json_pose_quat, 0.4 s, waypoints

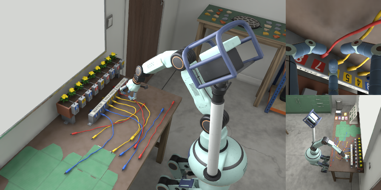R 563 -129 38, 39 3 -92, -9 100 -1, 29, tips 0 -23 133, 20 11 133, -19 11 133. Base. Camera -55 1090 1228, 29 -70 -65, -89 -44 8
{"arm": {"position": [0.563, -0.129, 0.038], "rotation": [0.201, -0.047, 0.978, 0.004], "gripper": 0.029, "thumb": [0.000, -0.023, 0.133], "index": [0.020, 0.011, 0.133], "middle": [-0.019, 0.011, 0.133]}, "base": [0.000, 0.000, 0.000]}

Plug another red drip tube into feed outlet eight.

{"arm": {"position": [0.492, -0.142, 0.070], "rotation": [0.166, 0.145, 0.975, -0.029], "gripper": 0.027, "thumb": [0.000, -0.021, 0.132], "index": [0.019, 0.011, 0.133], "middle": [-0.018, 0.011, 0.133]}}
